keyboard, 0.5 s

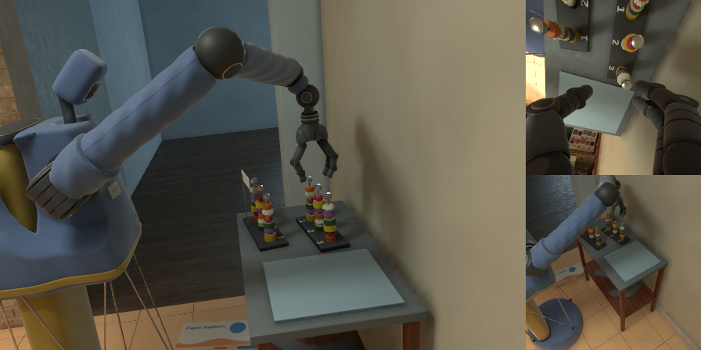R 136 465 1408, 3 100 -4, 94 -2 33, 69, tips 0 -47 177, 15 45 178, -15 46 178. Base. Camera 736, -3 31 95, 100 9 0

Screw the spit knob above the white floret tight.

> a40 r19 w4 k3 q19 l2
